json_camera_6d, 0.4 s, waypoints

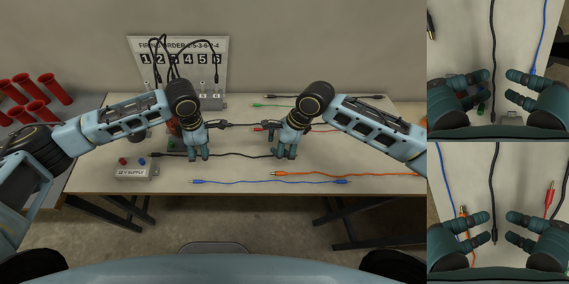R 205 19 615, -15 54 83, 0 -84 55, 21, tips 19 -19 109, 19 19 109, -19 19 109, -19 -19 109. L -36 22 591, 14 54 83, 3 84 -54, 21, tips 19 18 109, 19 -19 109, -19 -19 109, -19 19 109. Base. Head 0 57. Camera 572, 0 -54 -84
{"right": {"position": [0.205, 0.019, 0.615], "rotation": [-0.989, -0.078, -0.125, -0.003, -0.838, 0.545], "gripper": 0.021, "thumb": [0.019, -0.019, 0.109], "index": [0.019, 0.019, 0.109], "middle": [-0.019, 0.019, 0.109], "ring": [-0.019, -0.019, 0.109]}, "left": {"position": [-0.036, 0.022, 0.591], "rotation": [0.989, -0.100, -0.107, 0.026, 0.838, -0.545], "gripper": 0.021, "thumb": [0.019, 0.018, 0.109], "index": [0.019, -0.019, 0.109], "middle": [-0.019, -0.019, 0.109], "ring": [-0.019, 0.019, 0.109]}, "base": [0.000, 0.000, 0.000], "head": [0.002, 0.993]}

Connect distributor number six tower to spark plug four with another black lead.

{"right": {"position": [0.217, 0.031, 0.617], "rotation": [-1.000, -0.008, 0.001, 0.008, -0.837, 0.547], "gripper": 0.021, "thumb": [0.019, -0.019, 0.110], "index": [0.019, 0.018, 0.109], "middle": [-0.019, 0.019, 0.109], "ring": [-0.019, -0.019, 0.109]}, "left": {"position": [-0.021, 0.029, 0.617], "rotation": [1.000, 0.009, -0.009, -0.012, 0.841, -0.541], "gripper": 0.021, "thumb": [0.019, 0.019, 0.109], "index": [0.019, -0.018, 0.109], "middle": [-0.019, -0.018, 0.109], "ring": [-0.019, 0.019, 0.109]}, "base": [0.000, 0.000, 0.000], "head": [-0.001, 0.993]}
